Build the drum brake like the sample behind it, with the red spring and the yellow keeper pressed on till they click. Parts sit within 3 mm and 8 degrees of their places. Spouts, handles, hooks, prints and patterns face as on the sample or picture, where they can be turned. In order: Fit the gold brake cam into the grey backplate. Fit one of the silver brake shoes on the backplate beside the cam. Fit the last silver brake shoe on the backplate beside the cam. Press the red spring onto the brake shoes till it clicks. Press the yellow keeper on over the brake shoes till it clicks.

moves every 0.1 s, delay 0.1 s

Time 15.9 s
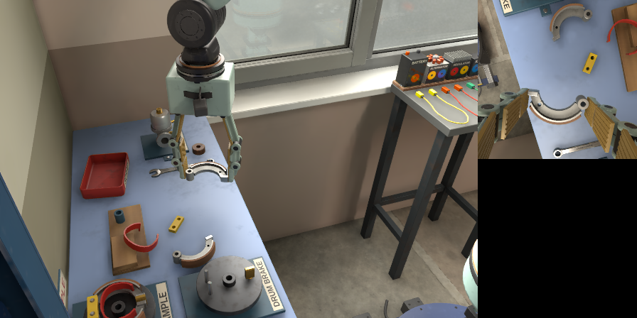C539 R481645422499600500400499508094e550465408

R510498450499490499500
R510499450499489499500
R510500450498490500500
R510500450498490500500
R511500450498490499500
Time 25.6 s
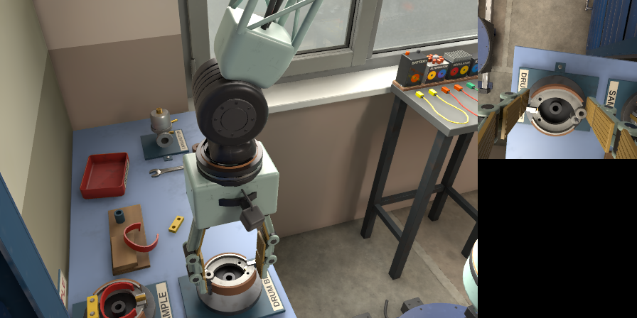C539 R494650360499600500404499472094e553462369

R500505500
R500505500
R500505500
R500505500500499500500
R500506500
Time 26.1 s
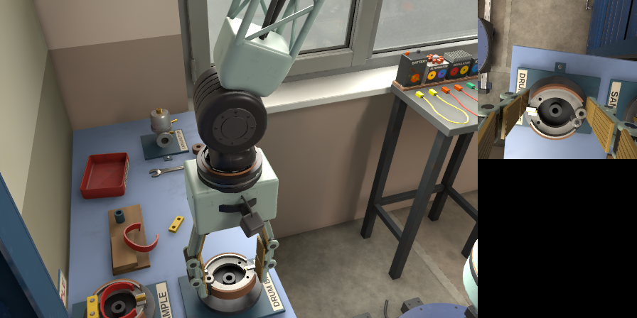C539 R494653360499600500404499471094e551464368

R500505500
R500505500
R500505500
R500506500500499500500
R500506501
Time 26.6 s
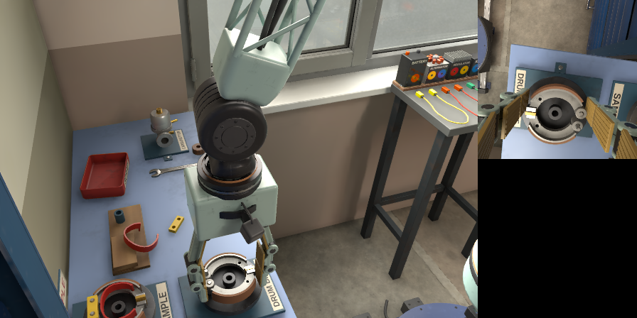C539 R494656360499600500404499470094e548466368

R500505500
R500503500
hold
hold
R500500500500500500514
hold
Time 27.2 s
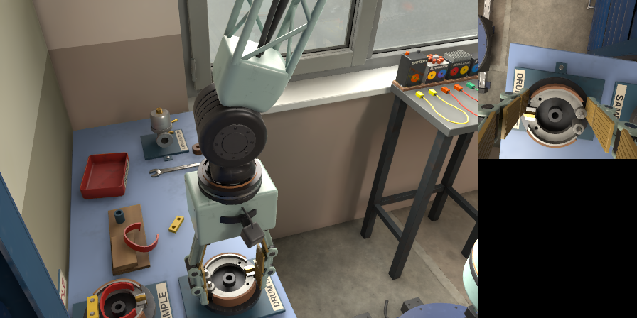C539 R494658360499600500405499470094e547467368

hold
hold
hold
hold
R500487500
R499473501500501501500
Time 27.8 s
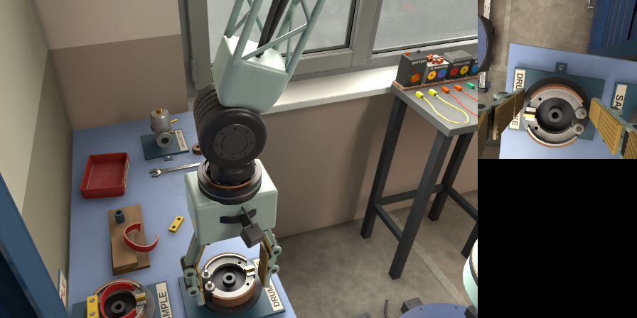C539 R494657360499600501405499470108e549466368

R491466508499505502500
R481470517499511502484
R470483526498516503500
R464494530497519504500
R461502533497521505500
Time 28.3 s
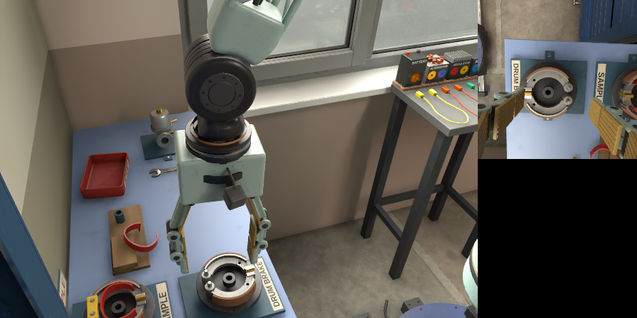C539 R483643370494600498401494492092e553461377

R461502533497521505500
R462500533497521506500
R460501534497521506500
R462501533496521506500
R462503532496521506500
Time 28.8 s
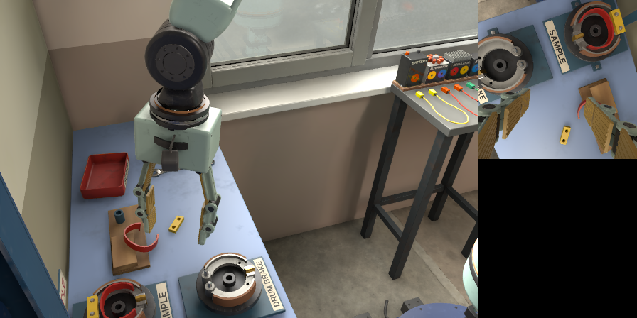C539 R462644387485599495406488532092e547467389

R464507530496519505500
R469512524497516505500
R479521514499510504500
R491525504
R496520500
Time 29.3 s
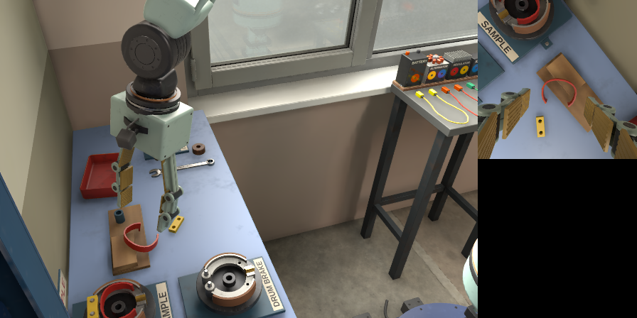C539 R449652398480598494417486553092e538476396

R498513500
R499505500500500501500
hold
hold
hold
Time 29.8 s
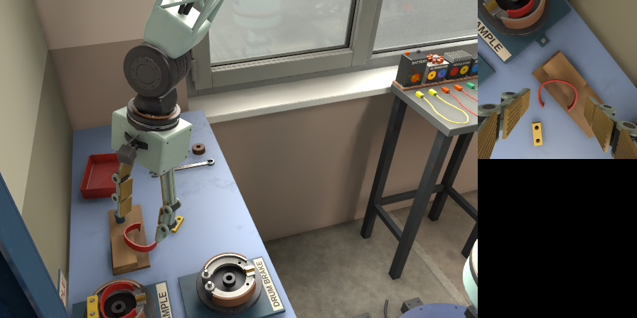C539 R448655398479598494417485553092e536478396

R498509499
R496517498
R495520498
R496514499
R498506500
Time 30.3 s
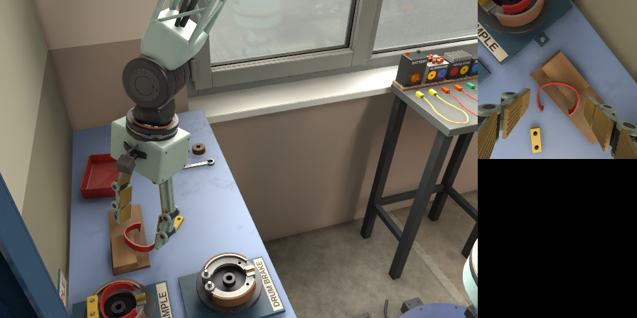C539 R447662397479598494417485553092e532483396

hold
hold
R500500500500500500470
R500501500
hold
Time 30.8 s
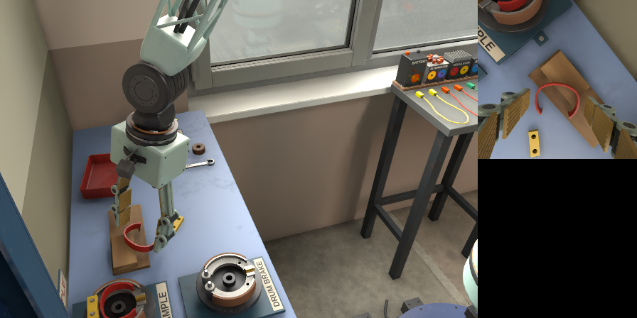C539 R446663397479598494417485553088e532483396

hold
hold
hold
hold
hold
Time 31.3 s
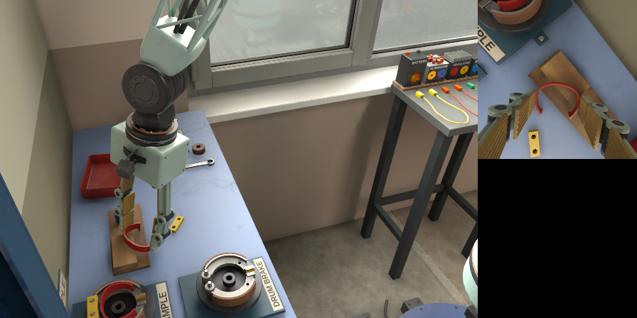C539 R447663397479598494417485553072e532483396

hold
hold
R502489500
R503476500
R503462500500501500500
R503456498500502499500
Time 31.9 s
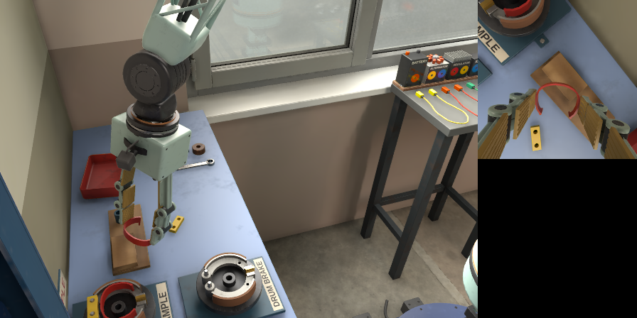C539 R448654397478597495417484554072e537477396

R514460490499506497500
R527469481499511495500
R535484475499515494500
R539494473499517493500
R540500473498517493500
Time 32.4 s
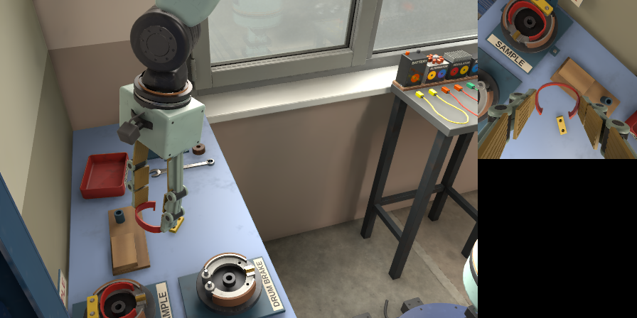C539 R461640388483599497430490570072e549464388

R540501473498517492500
R540500473499517492500
R539500472499517492500
R540501472500516493500
R539502474500516493500
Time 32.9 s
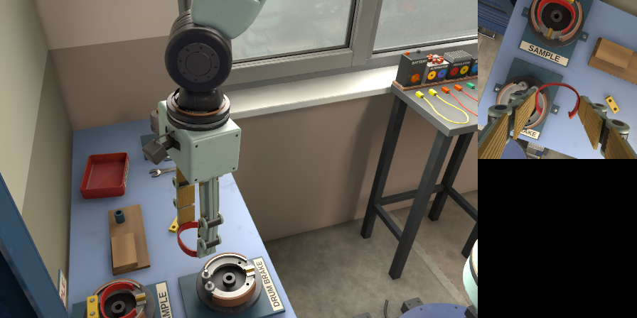C539 R485640372494600500457497590072e556459378

R534504477500515494500
R526509482500511495500
R515515489499506496500
R506518495499503498500
R501515500499501499500
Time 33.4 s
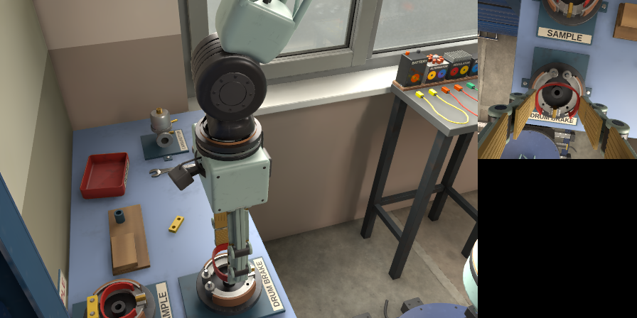C539 R494646365499600501471499596072e555460372

R500510500
hold
R500502500
hold
hold
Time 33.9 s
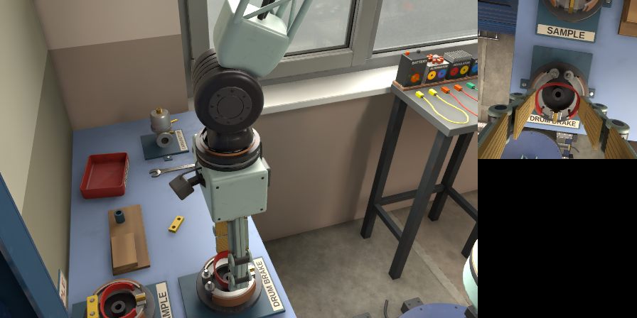C539 R494648365499600500471500596072e553461372

hold
R500502500
R500504500500499499500
R499506501
R499505501
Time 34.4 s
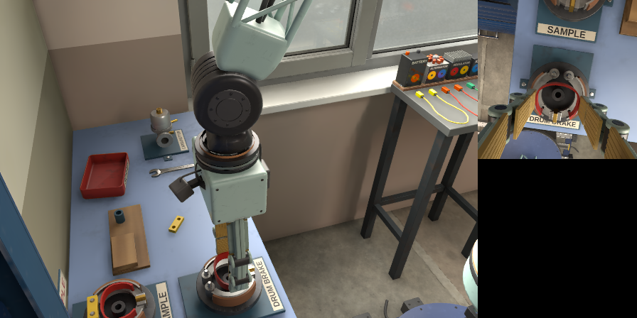C539 R494650365501600500470500595072e552463372

R500505500
R501505500
R500506500
R500506500
R500507500
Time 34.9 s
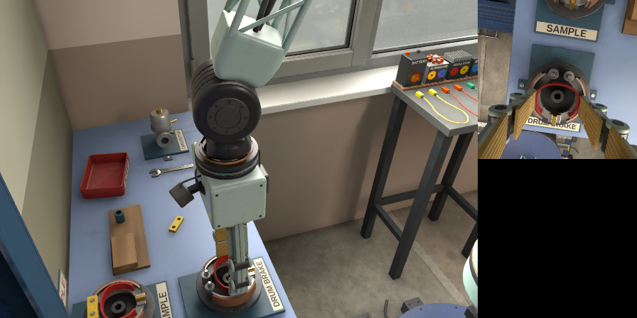C539 R494652365500600500470500595072e550464372

R500509500
R500511500
hold
hold
R500513500
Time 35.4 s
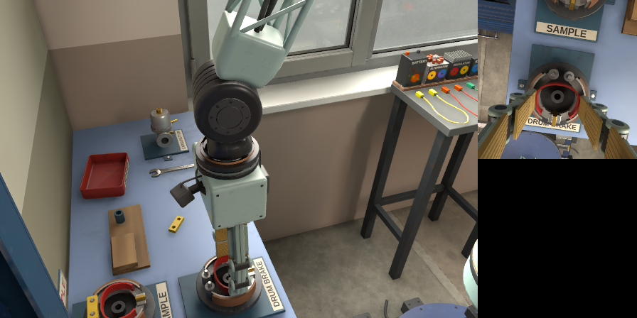C539 R494652365500600500470500595072e550464372

R500515500
R500517500
R500518500
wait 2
R500513500
R500507500
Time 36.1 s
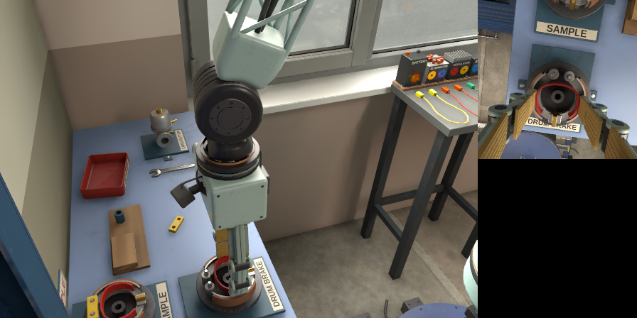C539 R494652365500600500470500595072e550464372

R500503500
R500499500
R500498500
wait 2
R500500500500500500500
hold
